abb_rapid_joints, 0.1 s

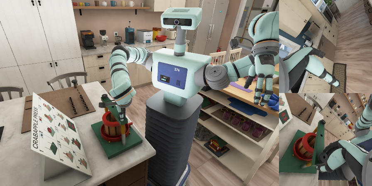R joints 114 15 -108 53 -106 147 -52, 460 -29 216, 0 0 -100, -72 -69 0, 42, tips 13 12 104, 18 66 105, 3 67 105. L joints 53 135 -19 122 140 -93 79, 312 392 422, 0 0 -100, -91 -42 0, 81, tips 13 10 103, 18 -89 104, 3 -90 105. Torso joints 332. Base. Camera 836 380 644, -67 -55 -49, -64 77 1
T_ROB_R: MoveAbsJ [114.2,14.7,-107.7,52.9,-106.1,147.5,-52.0], vmax, fine, tool0;
T_ROB_R: g_MoveTo 41.6;
T_ROB_R: Set_thumb [13.0,12.3,104.5];
T_ROB_R: Set_index [18.2,66.3,105.0];
T_ROB_R: Set_middle [3.2,66.7,105.5];
T_ROB_L: MoveAbsJ [53.2,134.5,-18.5,122.0,140.1,-92.7,79.1], vmax, fine, tool0;
T_ROB_L: g_MoveTo 80.6;
T_ROB_L: Set_thumb [12.7,10.3,103.3];
T_ROB_L: Set_index [17.8,-89.0,104.3];
T_ROB_L: Set_middle [3.4,-89.5,105.2];
Set_torso [331.5];
Set_base [0.0,0.0,0.0];

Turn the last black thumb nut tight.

T_ROB_R: MoveAbsJ [117.8,16.6,-107.7,64.4,-109.2,137.8,-61.8], vmax, fine, tool0;
T_ROB_R: g_MoveTo 42.3;
T_ROB_R: Set_thumb [13.0,12.1,104.5];
T_ROB_R: Set_index [18.2,66.4,105.0];
T_ROB_R: Set_middle [3.3,66.8,105.4];
T_ROB_L: MoveAbsJ [52.8,134.5,-17.9,122.0,140.2,-92.8,79.4], vmax, fine, tool0;
Set_base [0.1,0.1,0.0];
